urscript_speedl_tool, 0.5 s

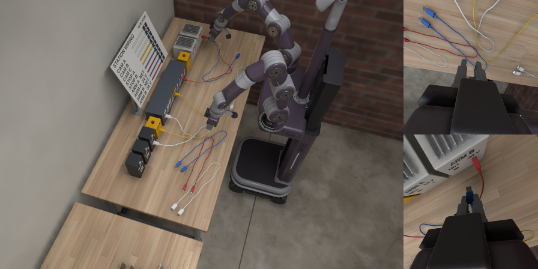R 67 1458 1611, -28 94 19, 56 0 83, 15. L 43 1371 902, -21 98 6, 28 0 96, 21. Base. Camera 1551, 0 85 53, 100 0 0

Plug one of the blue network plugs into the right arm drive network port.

speedl(in_tool([0.029, -0.014, 0.055, 0.20, 0.00, -0.52]), a=5) # right
rq_move(255) # right
speedl(in_tool([0.000, 0.000, 0.000, 0.00, 0.00, 0.00]), a=5) # left
rq_move(199) # left
set_base([0.000, 0.000, 0.000])
